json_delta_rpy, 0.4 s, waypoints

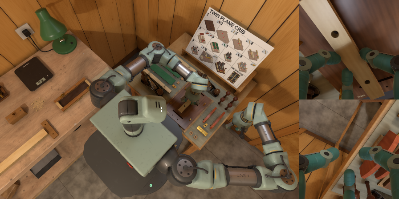R 473 -301 115, -1 0 -100, 0 100 0, 34, tips 0 -25 147, 22 12 147, -22 13 146. L 441 -16 63, 0 5 -100, 0 -100 -5, 28, tips 0 26 147, 16 -13 144, -16 -13 144. Base. Camera -53 -159 1153, 28 27 -92, 70 -72 0

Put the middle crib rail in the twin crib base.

{"right": {"position": {"x": 0.1, "y": 0.3, "z": 0.0}, "rotation": {"roll": 0.0, "pitch": -0.2, "yaw": 0.0}, "thumb": {"thumb_x": 0.0, "thumb_y": 0.6, "thumb_z": 0.1}, "index": {"index_x": 0.4, "index_y": 0.6, "index_z": -0.2}, "middle": {"middle_x": -0.2, "middle_y": 0.0, "middle_z": 0.0}}, "left": {"position": {"x": 0.9, "y": 0.1, "z": -7.5}, "rotation": {"roll": -3.7, "pitch": -0.5, "yaw": 0.0}, "grip": 0.10, "thumb": {"thumb_x": 0.0, "thumb_y": -9.5, "thumb_z": -3.2}, "index": {"index_x": -3.0, "index_y": 5.1, "index_z": -2.0}, "middle": {"middle_x": 2.8, "middle_y": 5.0, "middle_z": -1.9}}, "base": {"forward": 0.5, "left": -0.2, "turn_left": 0.0}}
